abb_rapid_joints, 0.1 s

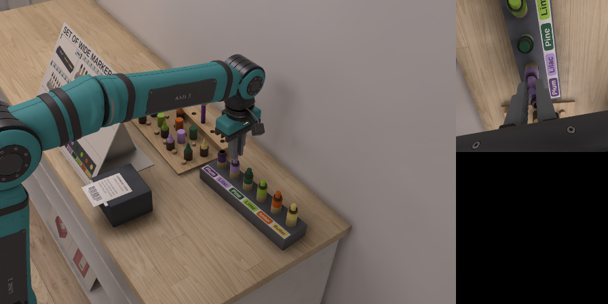R joints -4 5 98 0 77 -92, 705 43 125, 0 0 -100, -99 -10 0, 12. Base. Camera 61 -710 971, 48 59 -65, 80 -60 5
MoveAbsJ [-3.8,5.0,97.7,0.0,77.0,-92.0], vmax, fine, tool0;
g_MoveTo 11.9;
Set_base [0.0,0.0,0.0];

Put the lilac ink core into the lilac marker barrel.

MoveAbsJ [-3.8,5.2,99.7,0.1,74.9,-92.0], vmax, fine, tool0;
g_MoveTo 9.2;
Set_base [-0.2,0.0,0.0];
